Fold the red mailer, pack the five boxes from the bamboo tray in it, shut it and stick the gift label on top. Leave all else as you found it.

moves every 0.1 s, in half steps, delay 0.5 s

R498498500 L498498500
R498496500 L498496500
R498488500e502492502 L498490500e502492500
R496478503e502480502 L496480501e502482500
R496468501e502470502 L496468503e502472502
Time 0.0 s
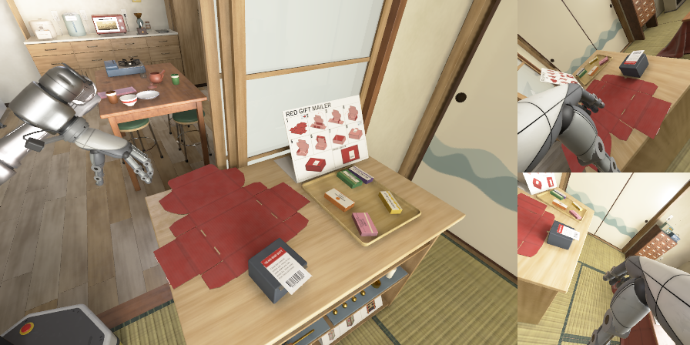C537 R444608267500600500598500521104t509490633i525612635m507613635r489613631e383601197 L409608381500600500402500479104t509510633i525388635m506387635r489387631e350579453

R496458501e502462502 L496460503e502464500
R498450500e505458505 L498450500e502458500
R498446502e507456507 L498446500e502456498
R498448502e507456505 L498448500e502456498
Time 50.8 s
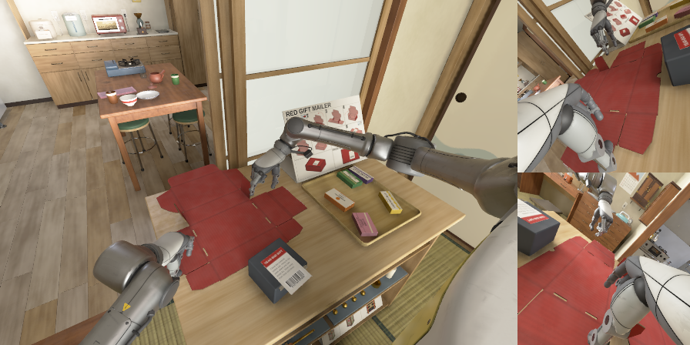C537 R501648417489599492415486449055t511502634i516599635m506547580r489543572e603597395 L451655349503599513481513403024t515477622i517421624m506453581r489457572e424614232

R438554465505502495500 L534548511500472502500
R467574481504502497500 L517528505
R495574491 L506508501500496502500
R507552493
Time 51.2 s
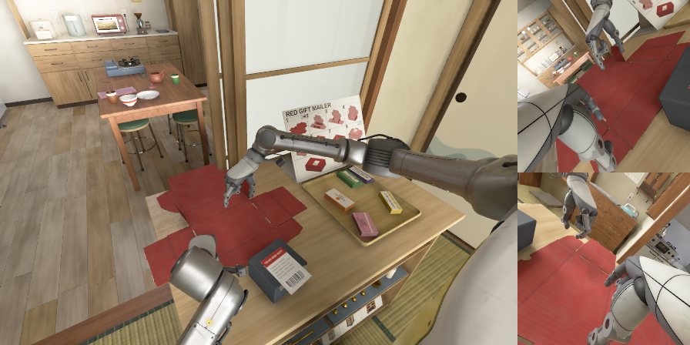C537 R480651406495600496415494448057t511501634i516601635m506547580r489543572e584597393 L469657350498599513525514404024t515477622i517421624m506453581r489457572e448640240

R509526493
R509518495
hold
R508518497t500502500
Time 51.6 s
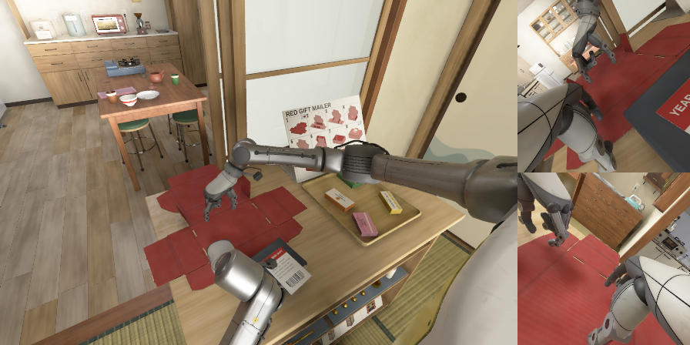C537 R467661399500600498415499448057t510501634i516601635m506547580r489543572e569600387 L476665352494599513545514412024t515477622i517421624m506453581r489457572e463648245

hold
hold
hold
Rt501503501i502500501 L500498500
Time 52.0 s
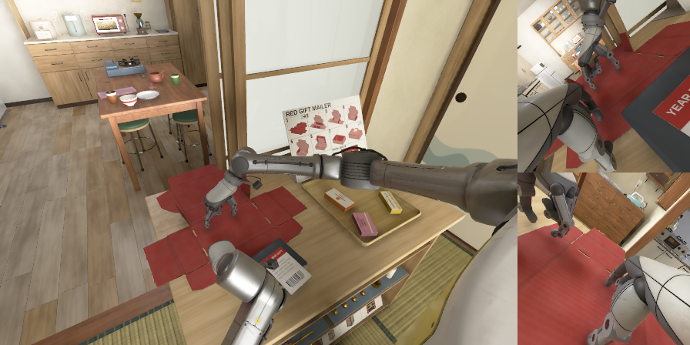C537 R467666399499600500415500448058t510500634i515601635m506547580r489543572e568603386 L477665352494599513545515412024t515477622i517421624m506453581r489457572e463648245

hold
Ri502499501
hold
Ri501500500
Rt500507501i501496501m500500499r500500499 L500502500
Rt500511501i501491501m500500496r500500497 L498514500
Rt500513501i501490501 L498524502
Rt500515501i501488501m500500497r500500497 L495520507
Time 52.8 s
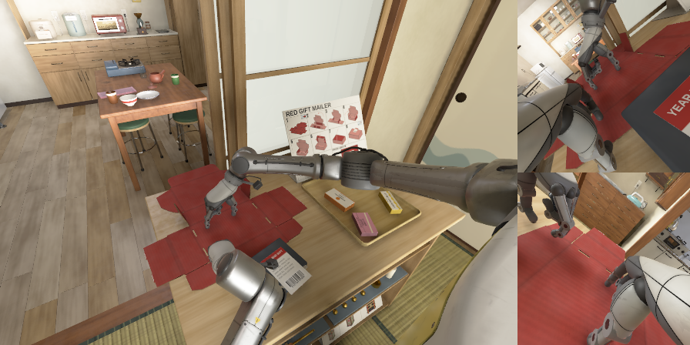C537 R467666399499600500415499448058t510500634i516601636m506547580r489543572e569603386 L476665352494599513545515412024t515477622i517421624m506453581r489457572e463648245

Rt500516501i501487501m501500497r500500497 L494506511
Rt500515500m501500497r500500497 L492502511
Rt500514500i501489501m500500497r500500497 L492502511
Rt500512501i501491501m500500497r500501497 L491502509
Rt500508501i501493501m500500497r500501497 Lt501495500
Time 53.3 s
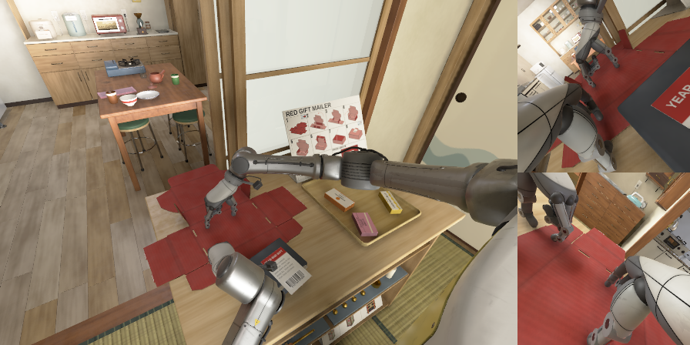C537 R467666399499600500415499448057t510500634i515601636m506547576r489543569e569603386 L476669353494599513545514412024t515477622i517421624m506453581r489457572e464649244

Rt500505500i501495500m500500497r500501497 L494498501509500505500t501493500e494498487
Rt500503500i501497500m500501498r500501498 L493490497520500511500t501491500
Rt500503500i502498500m500500501r500501500 L495484497526500514500t502490500
Rt500502500i502500500m500500502r500500502 L497480496526500514500t502489499
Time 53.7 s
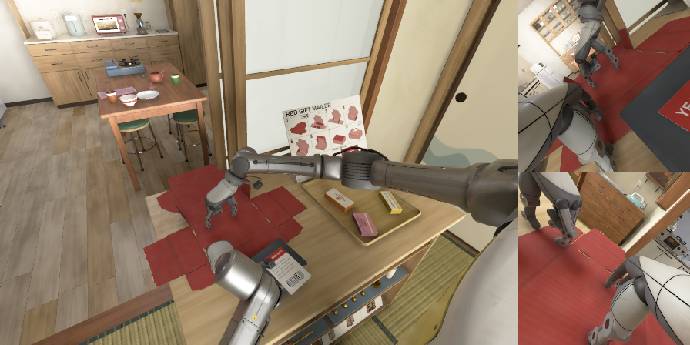C537 R468666399499600500415499448054t511503634i515599636m507547573r489544565e569603386 L475668355494599513545514412029t514483622i517421624m506453581r489457572e463648246

Rt500501500m500499504r500499504 L500486498518502509500
Ri501501500m500500504r500499504 Lt502488498
Rm500500504r500499503 Lt502488498
Rt500500501m500500503r500500503 L497498505502500500500t502487497
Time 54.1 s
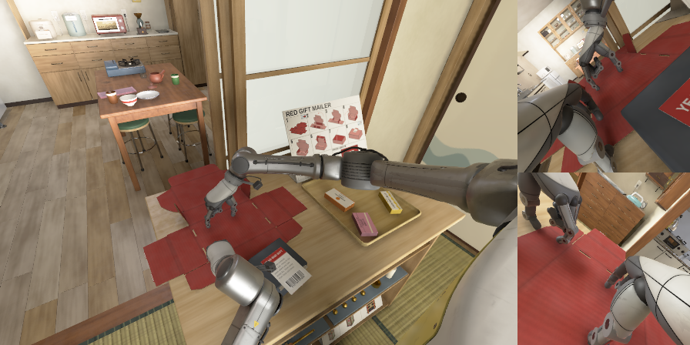C537 R467666398499600500414499448054t511502634i515598635m507548570r489545562e569603386 L474666355488597523545526414029t514483623i517421624m506453581r489457572e464649242

Ri501502500m500500502
Rm500500502r500500502 Lt502487497
Lt500501500
L502498500t499507502
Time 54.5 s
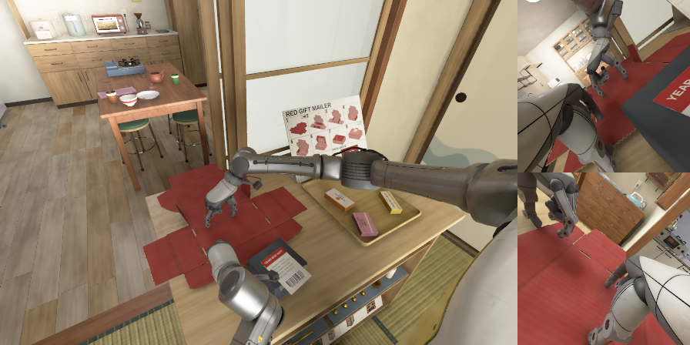C537 R467666399499600500414499448054t511502634i515598635m507547575r489544567e569603386 L474665354485594530543534416028t514481623i517421624m506453581r489457572e465649238

Rm500500501r500500501 Lt498508502
L502498500
L502498500
hold
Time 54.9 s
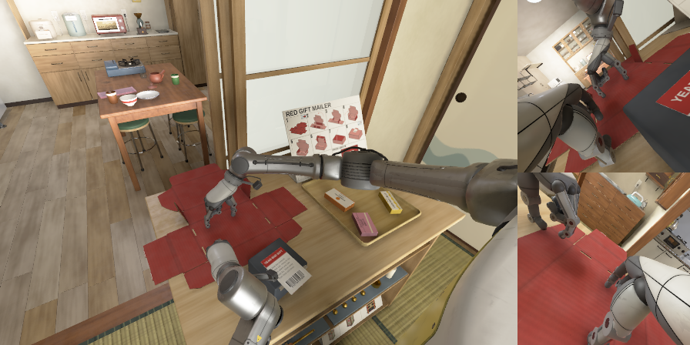C537 R467666398500600500414500448055t511502634i515598635m507547577r489544569e569603386 L474665355485594531543534416015t517469620i517421624m506453581r489457572e464649238

Rt500500499
hold
R508506499t501511500i502492501 L497486496500502500500
R510482497t501522500i502481501m500500498r500500498 L494462489498508500500
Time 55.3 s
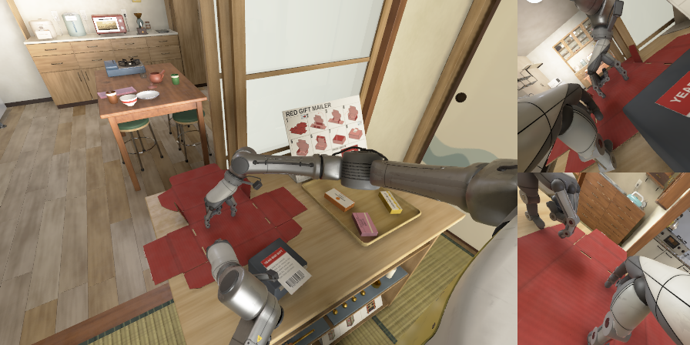C537 R467666398500600500414500448055t511502634i515599635m507547579r489544570e569603386 L474665355485594531543534416023t515477622i517421624m506453581r489457572e464649238

R526462496t502533497i503469498m500500497r500500497 L483456484496522501500
R554454498498502502500t502532494i502470495m500500497r500500497e567490528 L475470482492538499500e402442481
R583466497499504504500t501520494m500500497r500500497e594496530 L469486483488550500500e379420474
R578480496t497479499i499521499m500500504r500499504e584502519 L474492486490544500500e398422479
R546494497t496476498i498523497 L485494492496524499500
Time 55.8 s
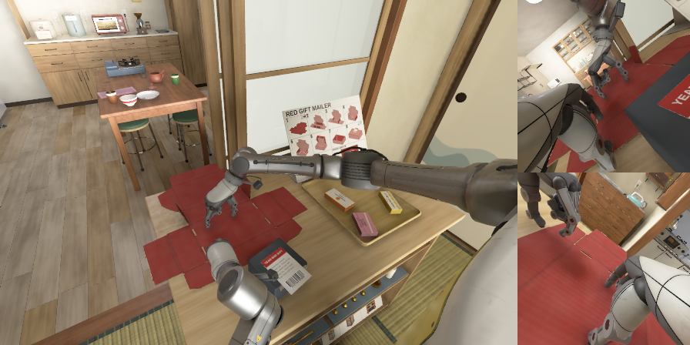C537 R468666399500600500415500448051t511505634i516597636m507547579r489544570e569603386 L474663355485594531542534416023t515477622i517421624m506453581r489457572e464649238

Rt497482494i498517493
R502500500t501500492i500498491
Rt501506496i500497499
R502498498t500510499i501490499m500500498r500501498 L502498498
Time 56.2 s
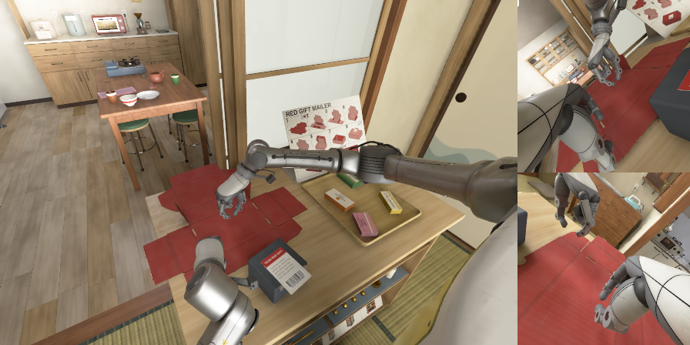C537 R481658398498600500414498450006t517536629i518568632m507547575r489544567e586602392 L468657351494596527515528405023t515477622i517421624m506453581r489457572e443635233

R506498497t499496501i500500498m500500501r500501500 L502498498500502500500
R520494499500502502500t500497499i500500497m500500501 L495498495498510500500
R541492502498502502500t500497498i500502498r500500501 L487498492494520501500
R567490502498502502500t501502498i500499500 L476496489490536502500
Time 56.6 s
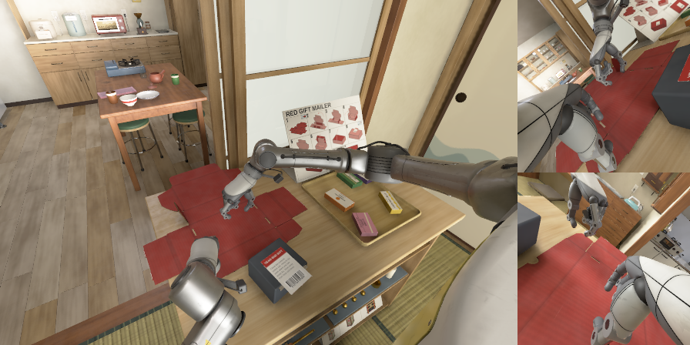C537 R482658398498600499414498450028t515520623i517582625m507547580r489543571e588602392 L467657351495596527512528405023t515477622i517421624m506453581r489457572e440633233

R589490499497504505500t500501500i500497499 L470494488490548500500
R598490495497504505500t500510498i501489497m500500497r500500498 L468494487490554500500
R602496494497504505500t500501500i500499500m499500500r500499500 L468496487490554498500
R600504495497506505500t500503499i500499500 L467504493490554500500
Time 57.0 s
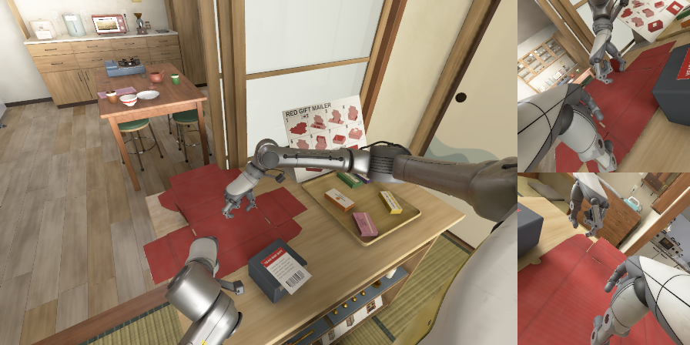C537 R484657398497600499413497450029t514519623i517580624m507547580r489544571e590602392 L467657350496596526507527404023t515477622i517421624m506453581r489457572e439632232

R600516495495506505500t499497501i499506502m500500502 L467512497492556499500
R598526493495506507500r500500501 L468518501494556501500
R592534494495506507500 L466520503496552501500
R570538493497506505500 L472524504498544500500
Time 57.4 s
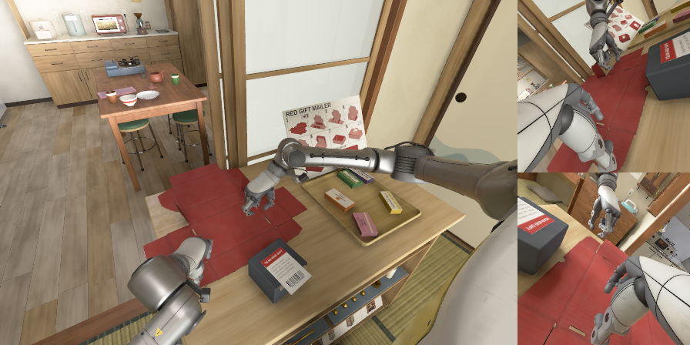C537 R504656397494600498412493453018t516526621i518573622m507547579r489544570e613603392 L461657347504598518470519406023t515477622i517421624m506453581r489457572e419606233

R543538493496504503500 L482530503498536500500
R519536495 L494534501498524500500
R503530495 L500532502
R491518493500500500500 L511520504
